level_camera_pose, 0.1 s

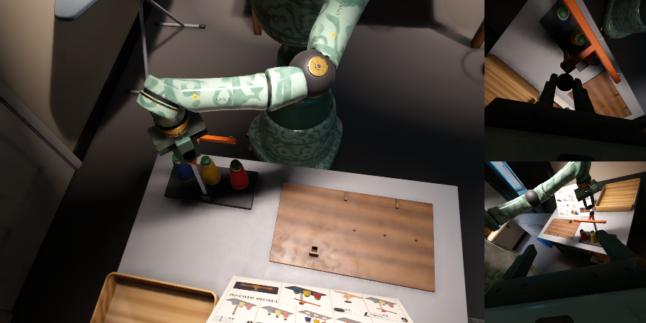R -266 504 825, 45 40 -80, -89 23 -39, 110. L -200 732 432, 1 100 -1, 90 -1 44, 29. Base. Camera 1020, -9 87 48, 99 10 0
R433626456545540420411523461110 L450683358501600499590499544029 B500500500

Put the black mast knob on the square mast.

L448683361501600499590499544019
